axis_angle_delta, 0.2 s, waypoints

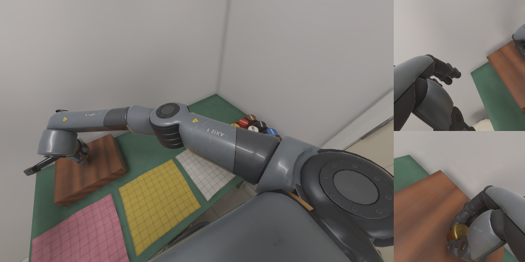R 579 276 881, 0 0 -100, 94 34 0, 16, tips 16 27 123, 25 60 125, 6 60 124, -13 42 57. L 420 438 1059, 0 -1 -100, -96 -26 0, 96, tips 17 13 122, 29 -106 123, 6 -107 125, -18 -107 121. Base. Head -26 49. Camera 121 -33 1379, 59 -29 -75, -44 -90 0

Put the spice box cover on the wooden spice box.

right position: -0.1 0.0 1.4; rotation: -0.16 0.99 -0.05 0.2; gripper: 0.1; thumb: 0.3 2.3 -0.7; index: -0.1 -1.4 -0.5; middle: 0.0 -1.1 -0.5; ring: 0.0 0.1 -0.1
left position: -0.1 -0.1 0.0
base: 0.0 0.0 0.0
